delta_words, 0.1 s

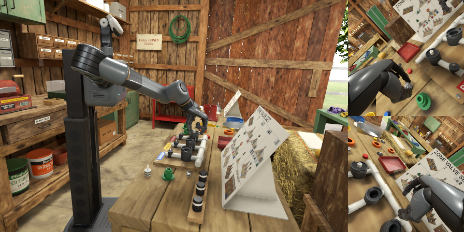R 118 296 871, 0 100 0, 98 0 19, 22, tips 16 19 123, 26 73 125, 6 44 74, -13 40 66. L 120 326 1216, -1 100 0, -91 -1 41, 5, tips 16 -31 123, 25 -59 124, 6 -45 64, -13 -42 57. Base. Camera 431, 1 25 97, 100 -4 0

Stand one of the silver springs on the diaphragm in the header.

R right 0 open 1t500500500i500500500m500500499r500500500 L right 3 up 8 near 51 tipaway 0 close 5t503490498i499509497m500500500r500501500 B500500500
